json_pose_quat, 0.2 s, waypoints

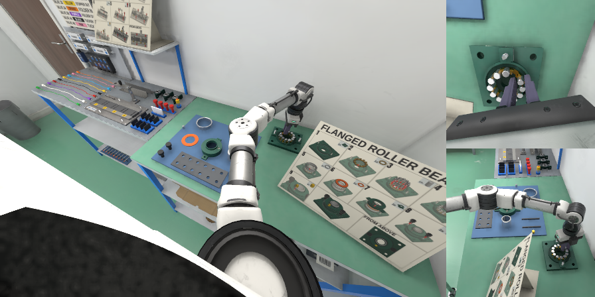R 914 -12 891, 0 0 -100, 97 24 0, 18. Base. Head 26 50. Camera 239 34 1439, 58 28 -77, 44 -90 0
{"arm": {"position": [0.914, -0.012, 0.891], "rotation": [0.002, 0.615, 0.788, 0.001], "gripper": 0.018}, "base": [0.000, 0.000, 0.000], "head": [0.451, 0.871]}

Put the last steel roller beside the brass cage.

{"arm": {"position": [0.914, -0.012, 0.897]}, "head": [0.449, 0.871]}
